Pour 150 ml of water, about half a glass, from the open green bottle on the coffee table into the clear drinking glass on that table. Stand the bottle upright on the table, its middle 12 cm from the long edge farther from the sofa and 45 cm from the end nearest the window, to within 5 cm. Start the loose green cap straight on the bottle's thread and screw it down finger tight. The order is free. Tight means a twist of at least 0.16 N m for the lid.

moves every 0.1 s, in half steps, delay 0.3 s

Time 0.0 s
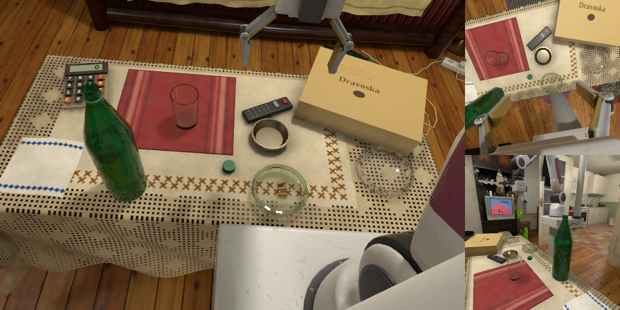C556 R535604369500600500600500498144

hold
R489506505504496500500
R471514513510490502500
R448526520516480502500
R430536525523472503500
R421542523528466503500
R421544519529462503500
R425544513529460503500
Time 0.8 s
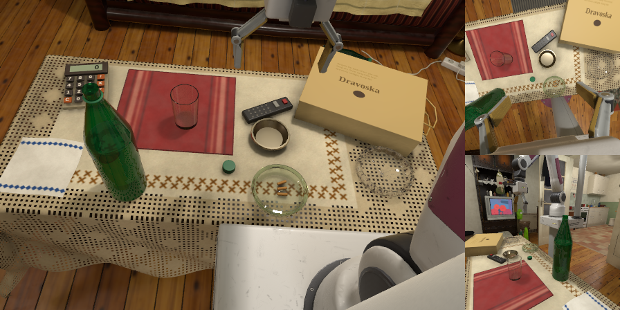C556 R530606372499600506600501505144

R429542507529458501500
R435540502527456502500
R438538496525456502500
R442536492525456502500
R444536487523456503500
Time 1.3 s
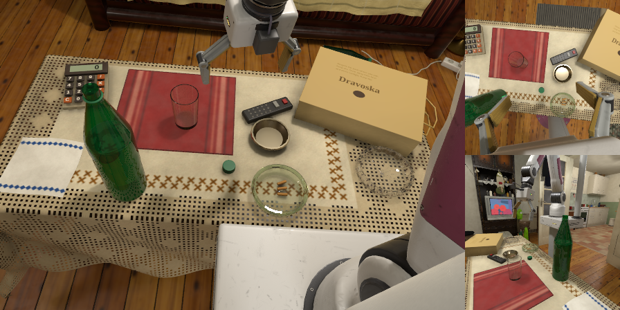C556 R515615375494597524595498531144

R449536483524454505500
R449536478522454506500
R452536475520454507500
R452536470518454507500
R455536467515454511500
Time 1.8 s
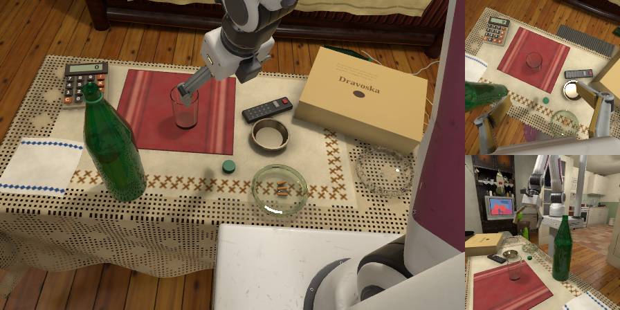C556 R503623373483591537580492559144

R456536464514454513500
R460536463513454516500
R461534460512454519500
R462532457510456524500
R465532454507458527500
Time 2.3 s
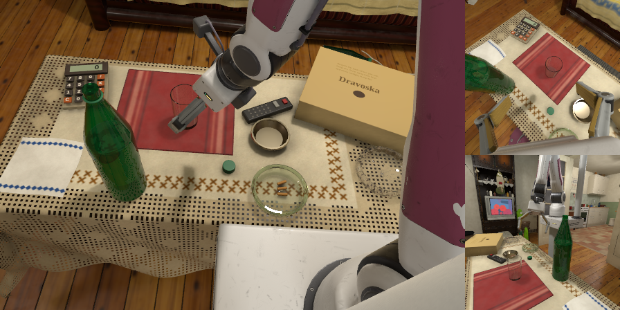C556 R494630367465585539558487580144

R465532454504460531500
R468530455502462534500
R471526458499464538500
R474522459498468540500
R475520463497470543500
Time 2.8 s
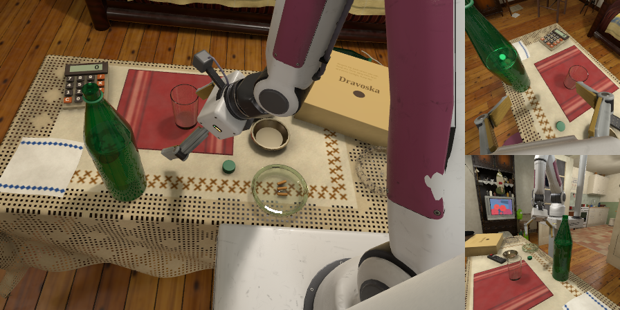C556 R487637358440575530534489594144

R477520466495472544500
R479516472497472543500
R480514478497474543500
R485510485499478538500
R488508492500482530500
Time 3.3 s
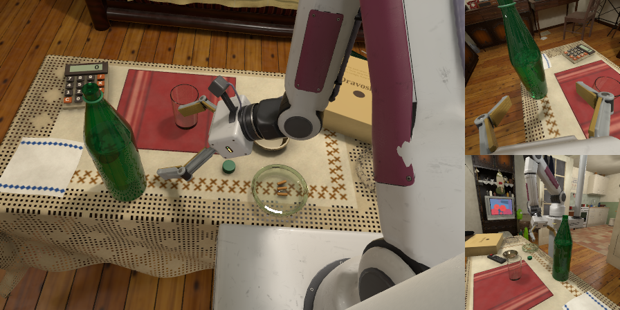C556 R481641350417555513514498599144

R493504494502488519500
hold
hold
hold
R496502502500500500480
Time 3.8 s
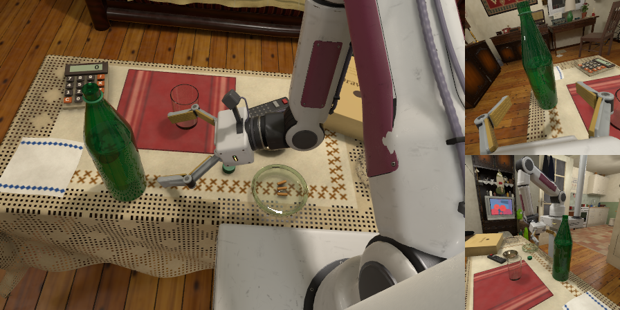C556 R478643348407536501501500600144

R477510501
R452518499
R425528497
R410534499
R413534500
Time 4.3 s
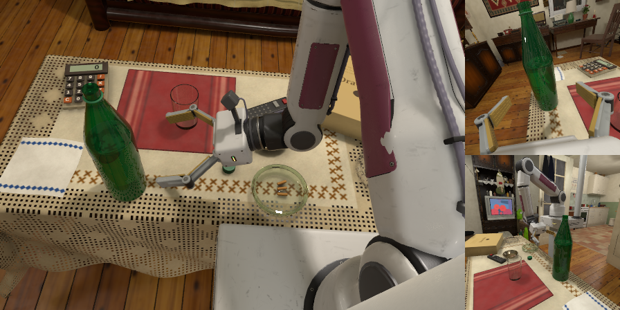C556 R477644348406534500500500600140

R425528497
R441522499
R454516500
R470512500
hold
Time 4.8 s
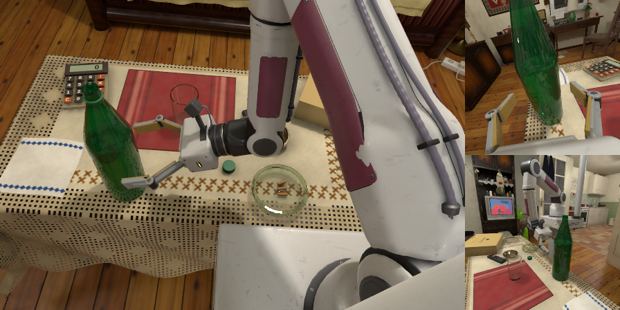C556 R460650347406534499499500600124

hold
hold
hold
R500500500500500500460
R500498500500500500460
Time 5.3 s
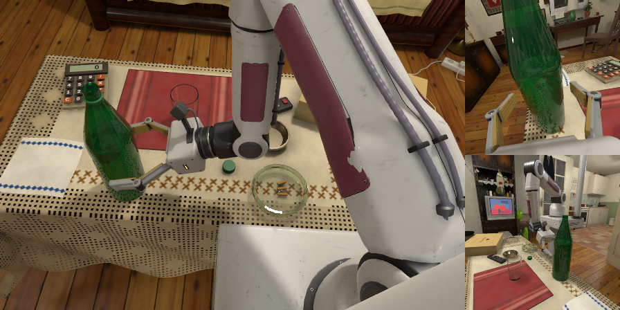C556 R455652347406534500500500600124

R500498500500500500460
hold
R500500500500500500460
R500500500500500500470
hold
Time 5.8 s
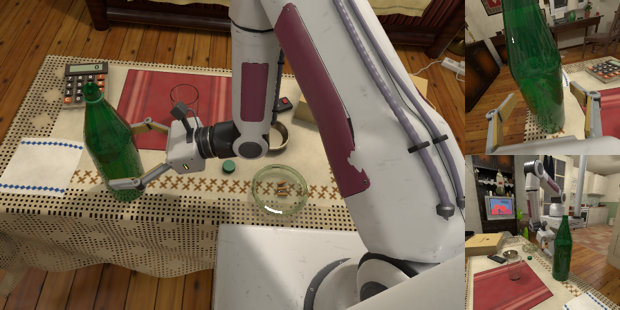C556 R455651347406534500500500600115

hold
hold
hold
hold
hold
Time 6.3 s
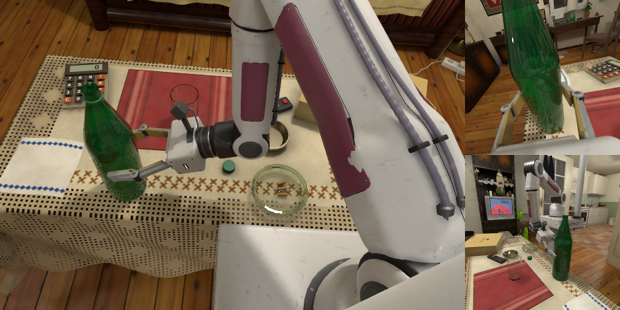C556 R455651347406534500500500600084

hold
R499500498500500500492
hold
hold
hold
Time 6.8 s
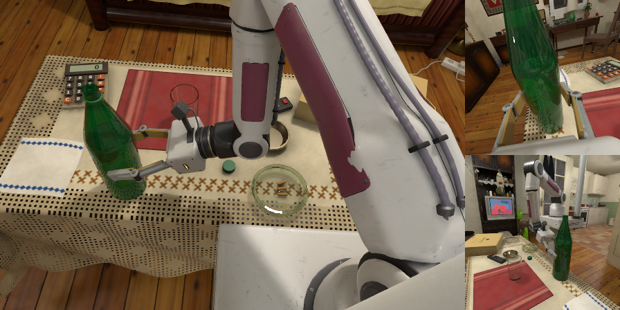C556 R455651347406534500500500600080

hold
hold
R499500498500498500504
hold
hold
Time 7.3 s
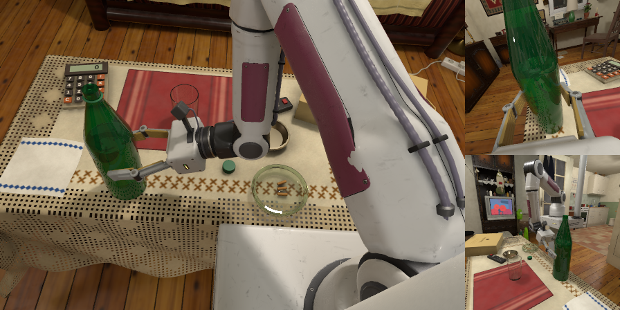C556 R455651347406534500500500600080

hold
R499486498
R499472498
R499456498
R499442503
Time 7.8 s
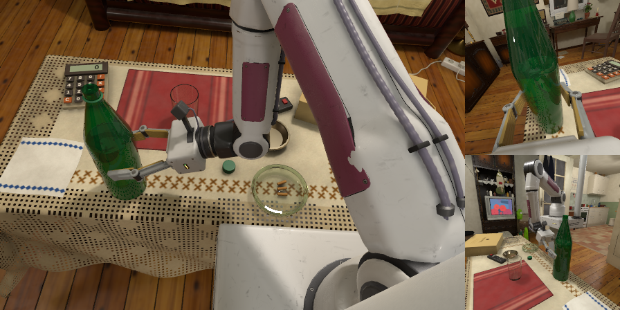C556 R455651347406534500500500600080

R503442501
R503452501
R503468501
R500482500499500503500
hold
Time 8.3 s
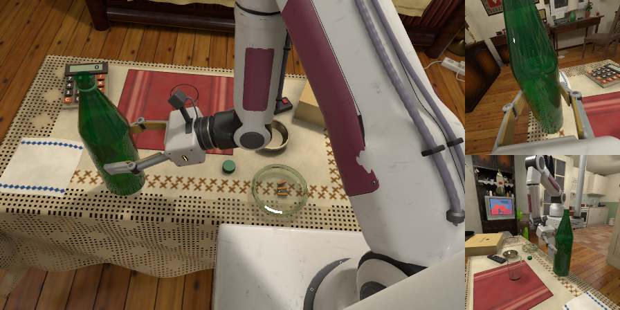C556 R455643347406535500499500600080

R500494500
hold
hold
R505488502494502502500
R511480504486504504500
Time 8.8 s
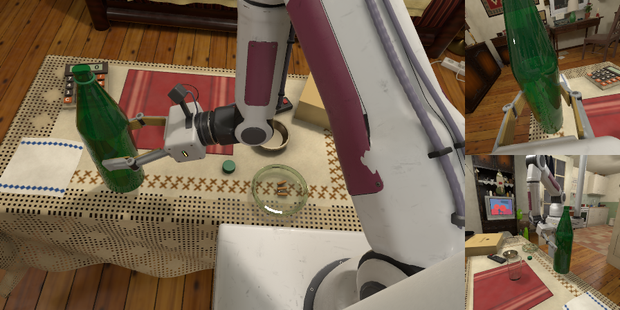C556 R455641347406535499499500600080

R517474510477506503500
R523474512471510504500
R526478515466516506500
R529486516463520505500
R529494516461522506500
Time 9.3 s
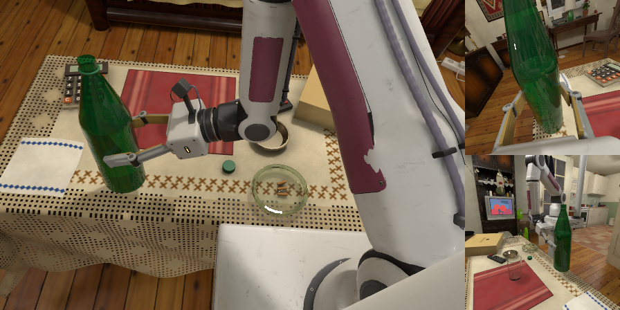C556 R457639348406535498502508600080

R529500516459524507500
R525506513460524508500
R523510514459524511500
R523514512460522513500
R520516511460520513500
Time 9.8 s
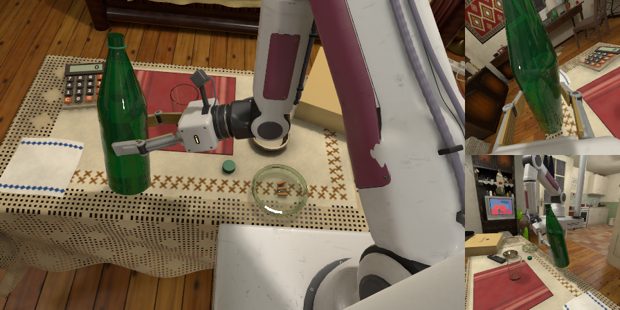C556 R462637351405532503515535593080

R518522506458518514500
R513524505458516514500
R509526501457514516500
R508528499458512518500
R505528496456508519500
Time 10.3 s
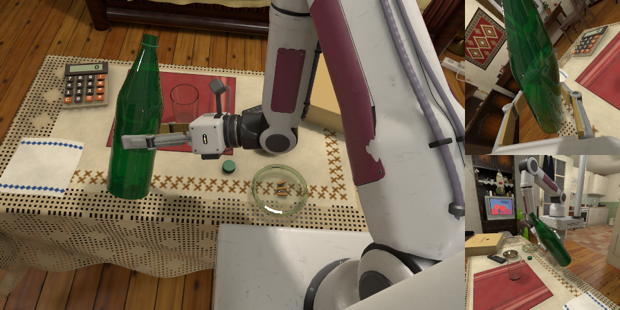C556 R466642353404527509524561575080

R504530494458506518500
R499526492461502517500
R497524488467502514500
R495518489474500511500
R498512490482500510500
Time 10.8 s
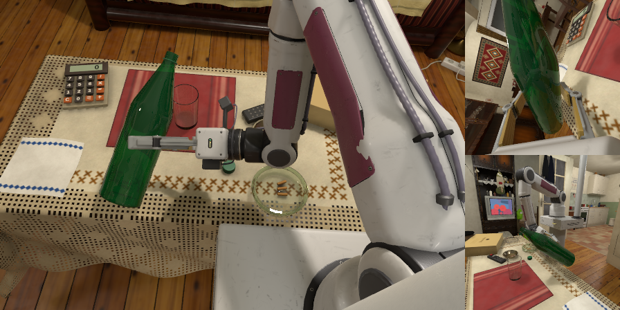C556 R468648353402519509521583552080

R498506494490500507500
R501500497493500505500
R500498500
hold
R500496500
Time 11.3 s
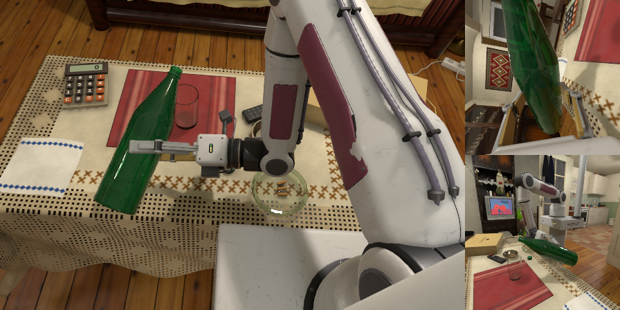C556 R467652351401514507516591539081

hold
R499498498495500504500
R499504498490500507500
R498510496484500509500
R500514496481500510500
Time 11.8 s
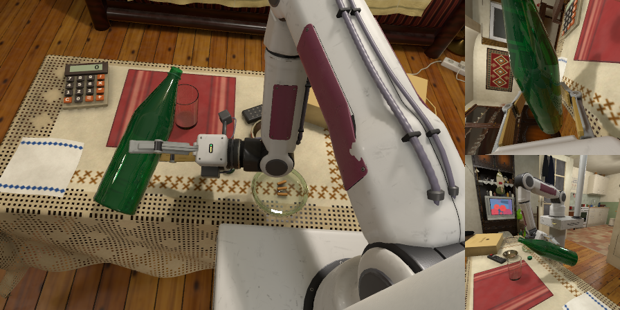C556 R467652351401514506516591538081

R499516494481500510500
R499516494480500509500
R498514496482500508500
R498512496483500507500
R498510496486500508500
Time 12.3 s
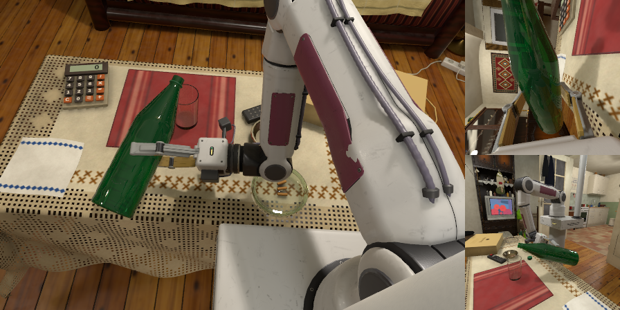C556 R467655350401510505511595528081

R498506496488500507500
R498498496488500507500
R499490498488500507500
R499484498488500507500
R499480498490500507500
